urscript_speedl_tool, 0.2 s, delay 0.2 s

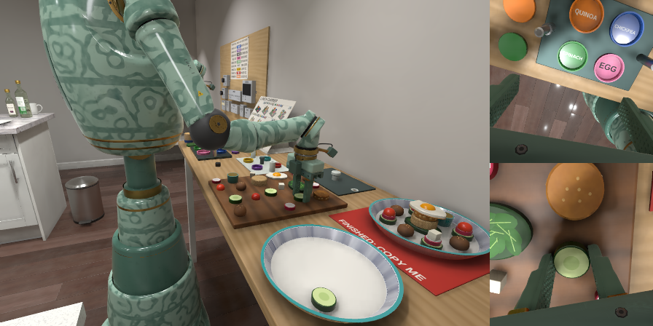R 178 326 676, 0 100 1, 46 1 -89, 38. L -230 166 1242, 0 100 0, 44 0 -90, 110. Base. Camera 357, 1 32 95, 100 -2 0

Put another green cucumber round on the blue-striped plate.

speedl(in_tool([-0.052, 0.194, -0.074, -0.04, -0.01, 0.46]), a=5) # right
rq_move(175) # right
speedl(in_tool([0.000, 0.000, 0.000, 0.00, 0.00, 0.00]), a=5) # left
rq_move(0) # left
set_base([0.000, 0.000, 0.00])
